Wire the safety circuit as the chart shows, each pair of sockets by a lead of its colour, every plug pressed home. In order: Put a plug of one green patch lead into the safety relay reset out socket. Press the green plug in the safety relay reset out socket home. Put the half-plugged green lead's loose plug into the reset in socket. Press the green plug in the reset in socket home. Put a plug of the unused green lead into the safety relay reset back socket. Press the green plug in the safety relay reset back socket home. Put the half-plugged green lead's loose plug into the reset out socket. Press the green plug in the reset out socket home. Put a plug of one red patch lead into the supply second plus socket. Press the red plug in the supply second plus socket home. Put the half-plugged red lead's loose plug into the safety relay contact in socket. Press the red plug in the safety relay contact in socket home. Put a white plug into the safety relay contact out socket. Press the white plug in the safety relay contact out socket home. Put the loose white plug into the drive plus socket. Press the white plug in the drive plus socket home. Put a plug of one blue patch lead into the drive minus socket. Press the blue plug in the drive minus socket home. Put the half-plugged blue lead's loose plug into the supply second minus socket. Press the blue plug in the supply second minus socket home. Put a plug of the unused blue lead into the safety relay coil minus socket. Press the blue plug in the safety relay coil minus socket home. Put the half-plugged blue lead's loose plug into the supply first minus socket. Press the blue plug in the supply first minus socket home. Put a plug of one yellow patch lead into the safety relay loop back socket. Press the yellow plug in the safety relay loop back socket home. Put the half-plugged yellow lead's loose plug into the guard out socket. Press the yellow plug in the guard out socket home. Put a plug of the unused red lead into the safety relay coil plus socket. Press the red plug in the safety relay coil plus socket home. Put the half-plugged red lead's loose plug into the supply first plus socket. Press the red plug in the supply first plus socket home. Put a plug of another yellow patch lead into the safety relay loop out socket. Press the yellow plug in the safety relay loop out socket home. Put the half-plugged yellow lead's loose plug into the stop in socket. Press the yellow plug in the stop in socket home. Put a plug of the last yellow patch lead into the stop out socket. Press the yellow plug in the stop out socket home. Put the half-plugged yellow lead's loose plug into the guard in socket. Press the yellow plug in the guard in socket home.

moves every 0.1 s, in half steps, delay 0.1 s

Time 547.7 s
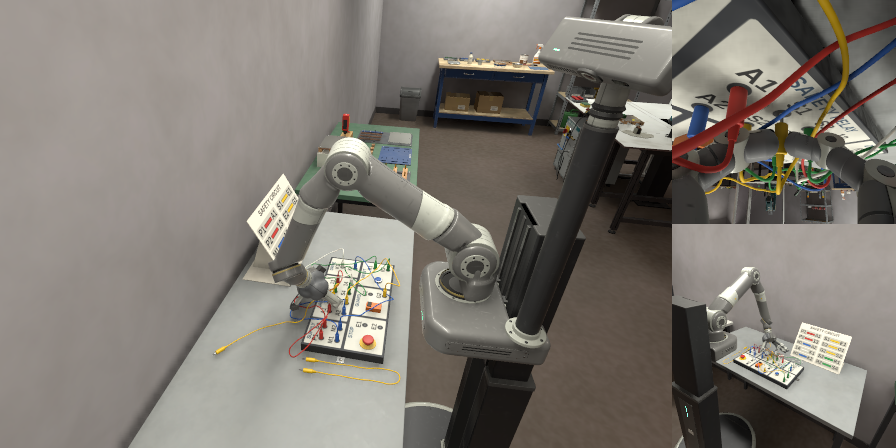C530 R502729517549575544436498577004t500483659i530626655m500511661r470626655e510588472

hold
hold
hold
Rt500499499i500498501m500503499r500499502
Rt500495499m500510499
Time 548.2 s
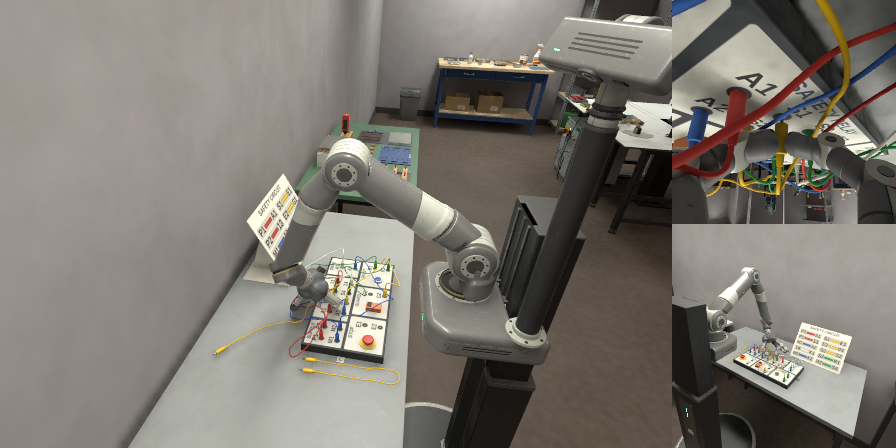C530 R502730517549575544436498577004t500483658i530626656m500511660r470626655e509589472

Rt500494499m500512499
Rt500495500m500508500
Rt500498500m500502500
Rm500498500
R502498501497500501500m500498501
R504494501490500511500
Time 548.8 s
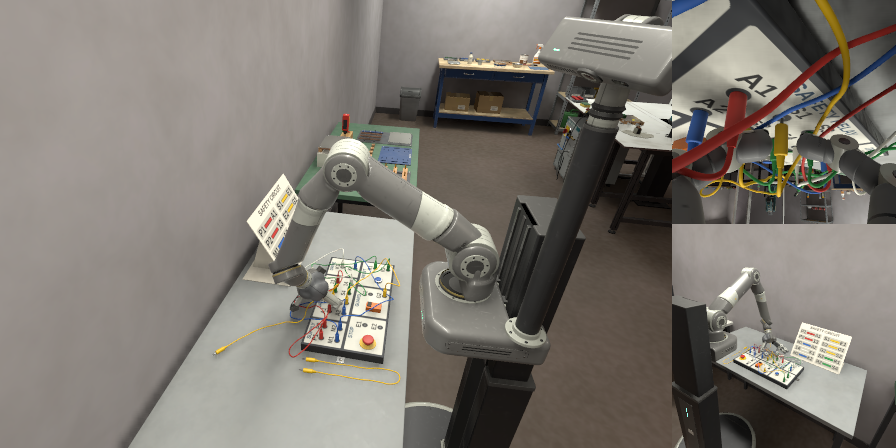C530 R502730517549575544436498577019t500478657i530624656m500520659r470625657e509589472

R503488503480502523500
R507486504476502528500t500501500
R504488506476502528500
R503490503474502527500
R505490504473500529500
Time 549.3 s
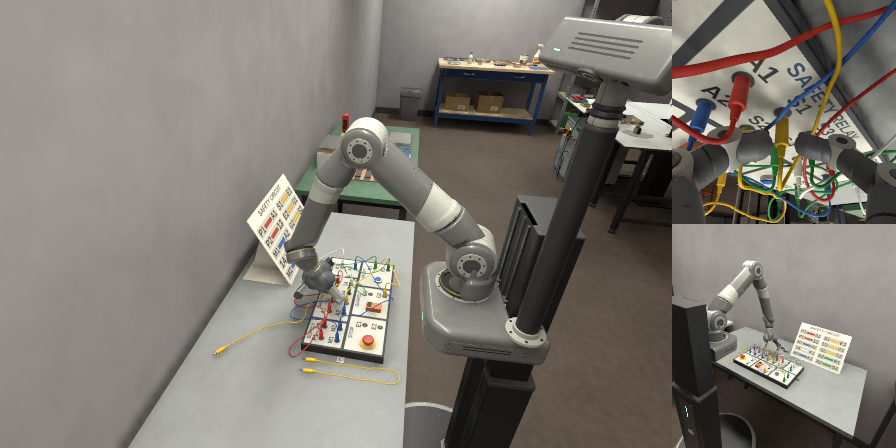C530 R503728518533590529437498578017t500479657i530624656m500519660r470625657e521577482

R506490506473500529500
R505490504477502526500
R503494503484502516500
hold
hold
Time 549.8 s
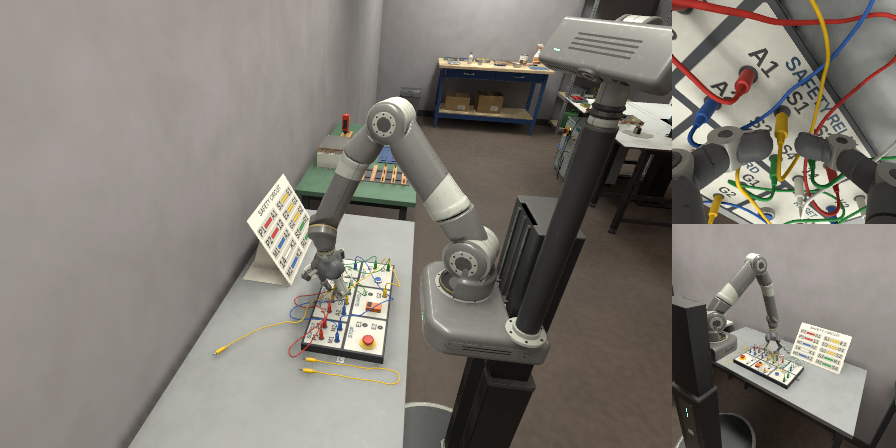C530 R503725518512599509437500578017t500479657i530624656m500519660r470625657e536569496

hold
hold
Rt500504501m500495500
hold
Rt500504500m500495500
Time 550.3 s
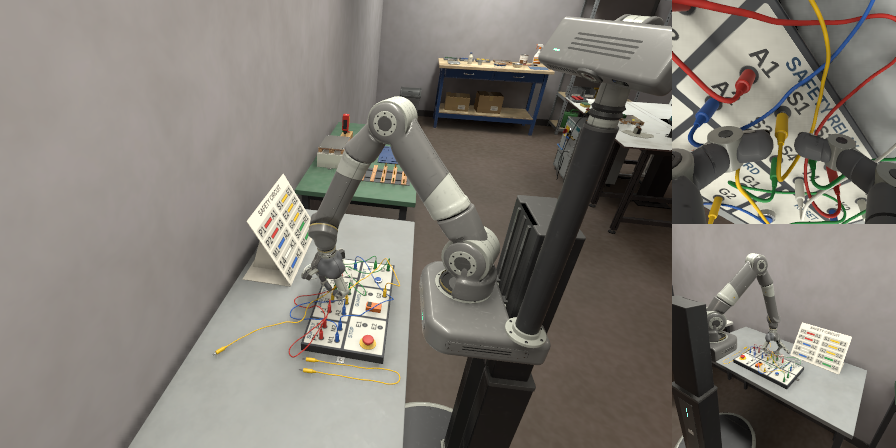C530 R503726518512599508437501578015t500479658i530624656m500518660r470625657e537569496

Rt500504500m500495500
Rt500504500m500495500
Rt500504500m500495500
Rt500504500m500495500
Rt500504497i500500501m500493496r500499501
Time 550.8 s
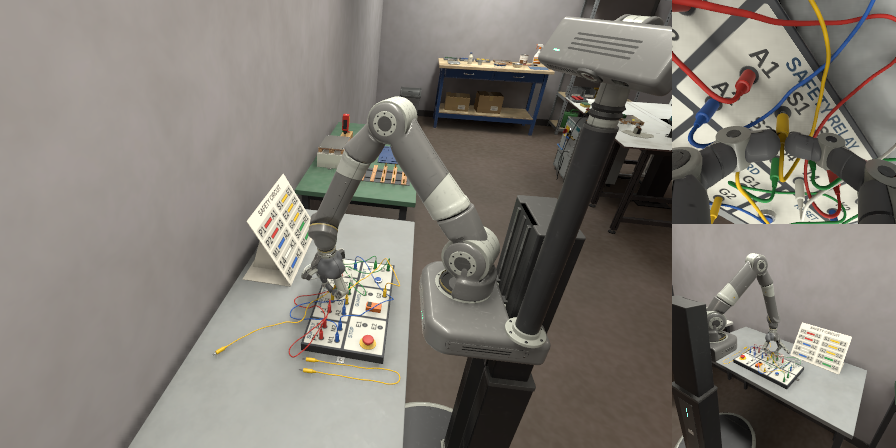C530 R503726518512599508437501578002t500485659i530624656m500510661r470625657e537569496

Rt500513491i500498502m500479485r500495504
Rt500521485i500493506m500468474r500493506
R500504500t500523483i500493506m500465470r500493506
R498512499501502503500i500492506r500492506
R498518499t500521485i500492506m500467474r500492506
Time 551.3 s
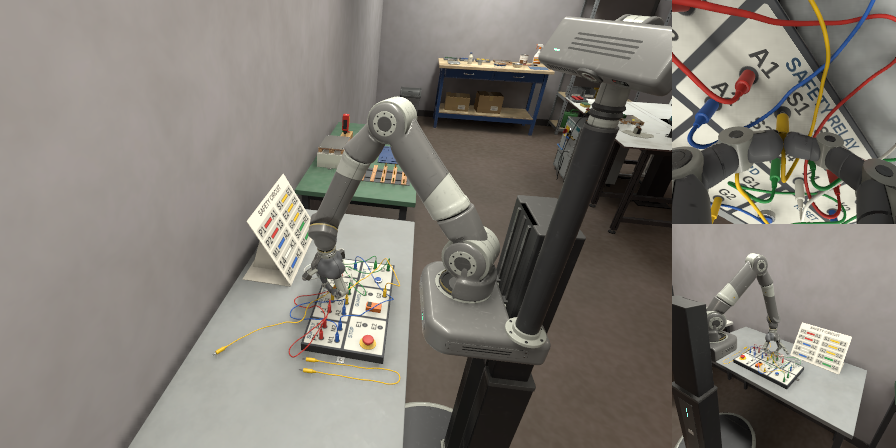C530 R503726518511599509438500578000t500487658i530619662m500510660r470618663e537569496

R501524498t500522484i500492506m500464471r500492506
R500528500i500492505r500492505
R499530502i500492505r500492505
R501532503i500492505r500494504
Ri500492505r500493504
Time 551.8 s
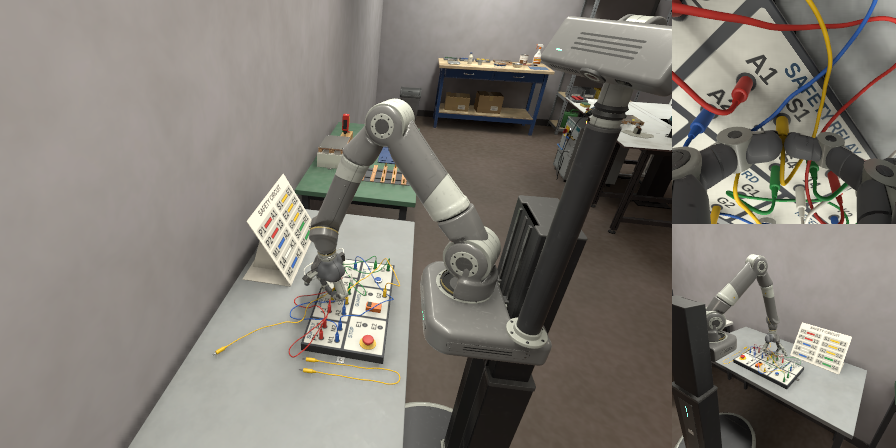C530 R503728518510599509438499579001t500486657i530606670m500510659r470606671e535570496

Ri500492504r500496502
R502530501
Ri500495502r500498501
R502522501t500521487i500501500m500468476r500501499
R502508501500500500500t500510494i500513493m500483489r500511493
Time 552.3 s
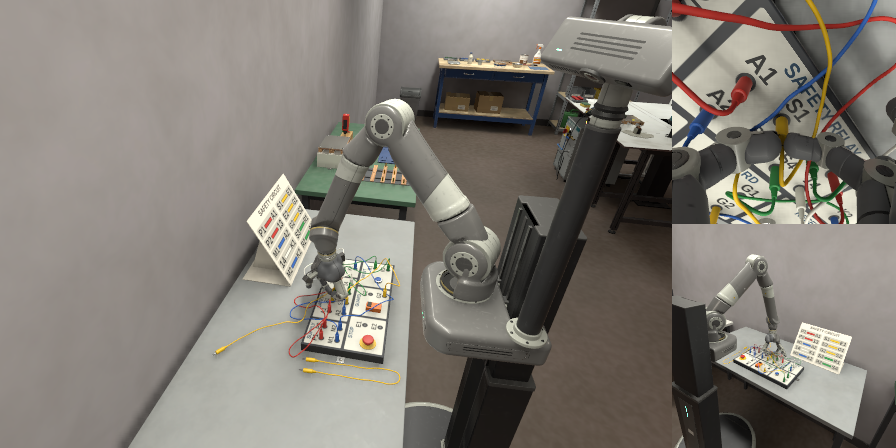C530 R503728518510599509438499579001t500485656i530597675m500510659r470600674e535571496

R502502501t500496500i500523486m500504499r500516490
Rt500491502i500522485m500512501r500516489
R500484500t500489502m500514501r500515489
R498452499i500506494m500511502
R486434491497500508500t500497500i500505496m500503500r500506495e555460493
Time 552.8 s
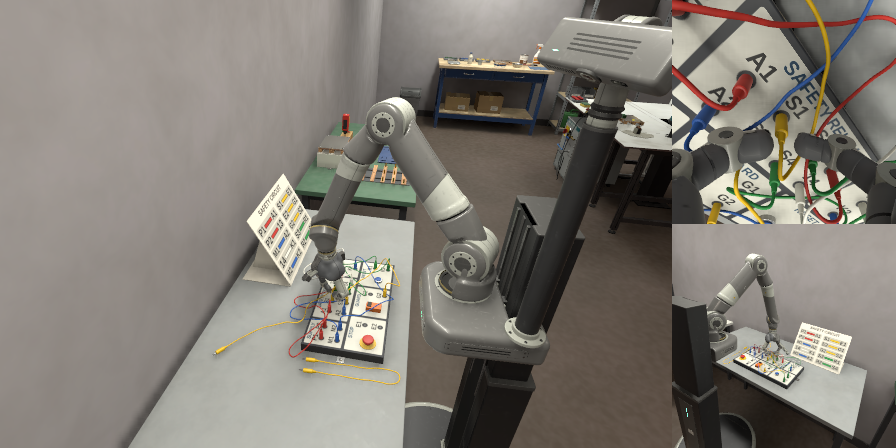C530 R503725518510599509438499579020t500478658i530620661m500521660r470621660e536569495

R463434479490500516500
R441448468486500523500m500499500
R427466459485500525500i500504496
R420480454485500527500
R417488453485500527500
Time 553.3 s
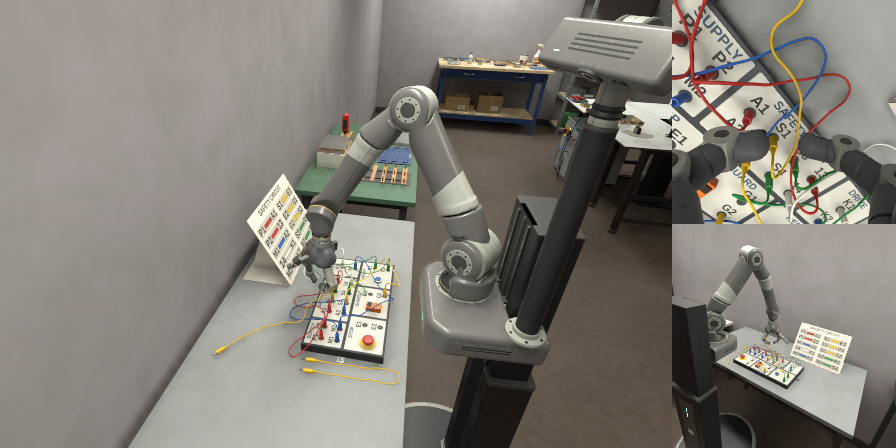C530 R488711509492600500439495579023t500476657i530622659m500522660r470624657e549561495

R416494455485500527500i500504496
R415498452485500527500
R415502452484500528500
R417506453484500528500
R417510453484500528500
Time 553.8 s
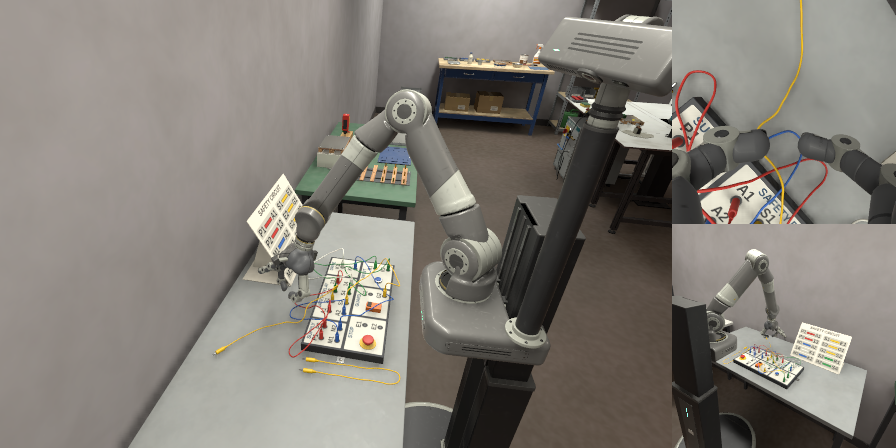C530 R465710496469594487440491580023t500476658i530621660m500522660r470624657e548566503

R417514453487500527500
R417520453487502527500
R417524453484502528500
R420532454484500528500
R422538457484500528500
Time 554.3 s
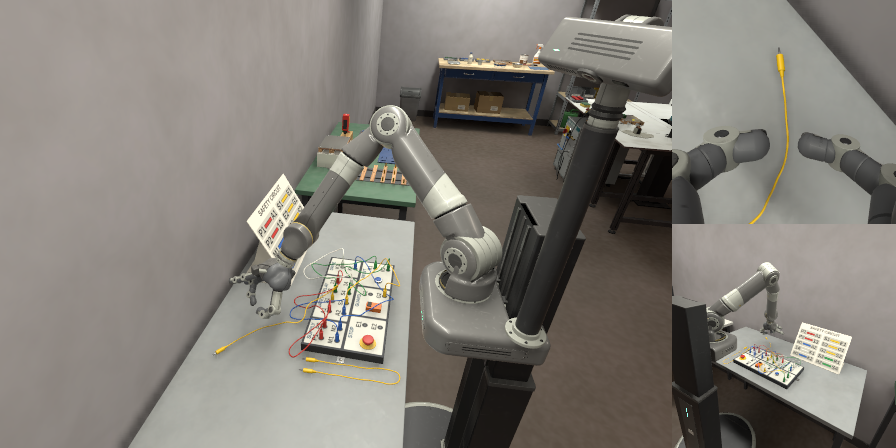C530 R441714483447581475443488581023t500476658i530621660m500522660r470624657e540580517

R429548459485500527500
R441558468487500525500
R459560478488500523500e487624557
R479552487490502518500e499606546
R494538494494502513500
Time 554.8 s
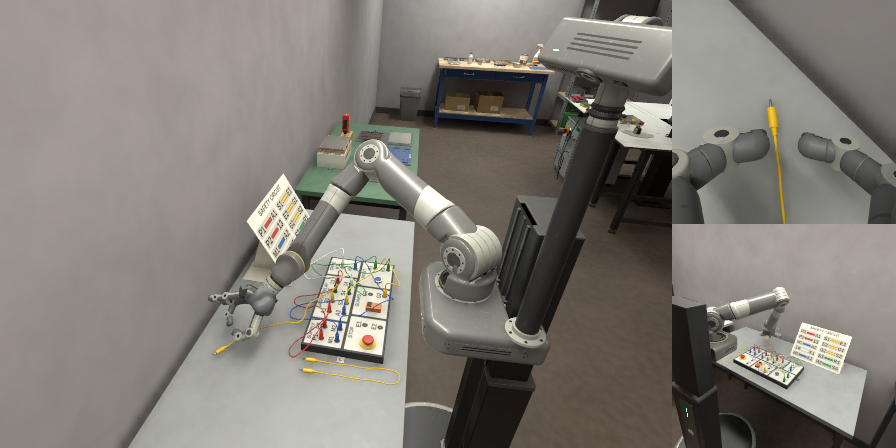C530 R425727474431564466445485582023t500476658i530621660m500522660r470624657e532610533

R499518497
hold
hold
hold
hold
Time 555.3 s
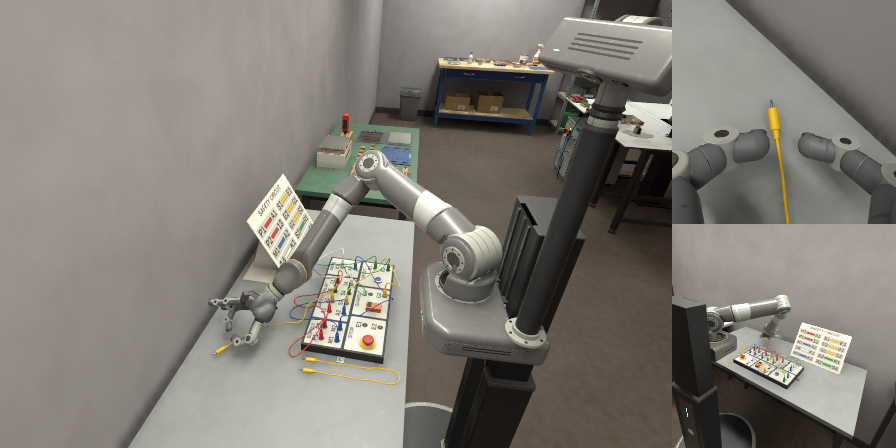C530 R425731473429561465447485583023t500476658i530621660m500522660r470624657e533620537

R490518492
R478532484
R475534481500498500500
R478528484
R485522489
